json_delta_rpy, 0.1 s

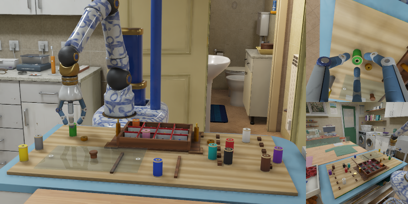R 395 -101 68, 0 1 -100, 21 98 0, 41, tips 0 -28 146, 24 14 147, -25 14 146. Base. Camera 1690 409 501, -96 -15 -25, -15 99 1

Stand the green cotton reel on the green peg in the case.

{"arm": {"position": {"x": 0.2, "y": 0.2, "z": -1.4}, "grip": 0.15, "thumb": {"thumb_x": 0.0, "thumb_y": 4.3, "thumb_z": 0.0}, "index": {"index_x": -3.1, "index_y": -2.2, "index_z": 0.0}, "middle": {"middle_x": 3.2, "middle_y": -2.1, "middle_z": 0.0}}}
